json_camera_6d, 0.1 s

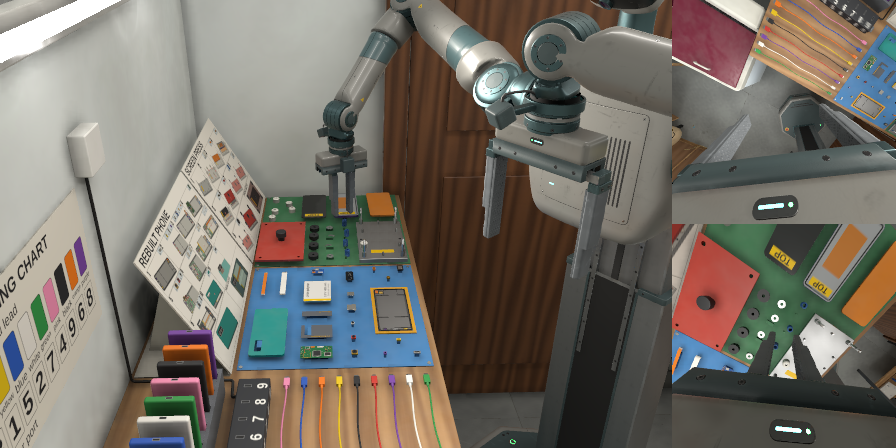R 17 -40 1724, 2 89 45, 90 -21 38, 32. L 260 29 844, 2 89 46, -62 -35 70, 128. Base. Camera 843, -2 -89 -46
{"right": {"position": [0.017, -0.040, 1.724], "rotation": [-0.431, -0.399, 0.809, 0.902, -0.211, 0.377], "gripper": 0.032}, "left": {"position": [0.260, 0.029, 0.844], "rotation": [-0.787, 0.295, -0.541, -0.616, -0.353, 0.704], "gripper": 0.128}, "base": [0.000, 0.000, 0.000]}

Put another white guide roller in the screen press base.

{"right": {"position": [-0.023, -0.068, 1.765], "rotation": [-0.363, -0.419, 0.832, 0.932, -0.175, 0.319], "gripper": 0.032}, "left": {"position": [0.260, 0.029, 0.844], "rotation": [-0.787, 0.295, -0.542, -0.616, -0.353, 0.704], "gripper": 0.128}, "base": [0.000, 0.000, 0.000]}
